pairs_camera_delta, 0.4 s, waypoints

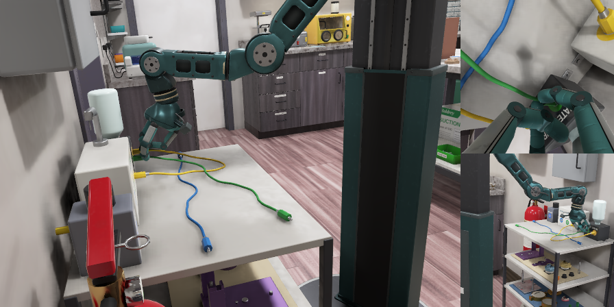R -215 9 960, -41 90 17, -87 -33 -35, 16, tips 0 29 106, 9 5 146, -8 5 146. Base. Camera 350, -7 -94 -33

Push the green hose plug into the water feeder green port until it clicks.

position x=+6 y=+0 z=+1 rotation rx=+0.0 ry=-0.3 rz=+0.5 grip=-15 thumb thumb_x=+0 thumb_y=+0 thumb_z=+0 index index_x=-13 index_y=-7 index_z=-8 middle middle_x=+14 middle_y=-7 middle_z=-9 | base forward=+0 left=+0 turn_left=+0.0
